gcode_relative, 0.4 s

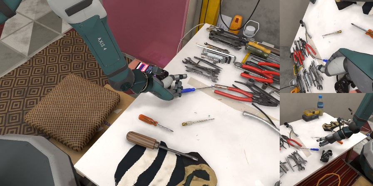R 635 -329 470, 99 -13 -8, -13 -53 -84, 0, tips 36 41 123, 18 60 107, 5 48 120. Camera 80 -556 1086, 53 37 -76, 58 -82 0

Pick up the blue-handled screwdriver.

G91 G1 X2.2 Y-7.0 Z3.5 A-25.0 B14.3 C12.8 S0.1
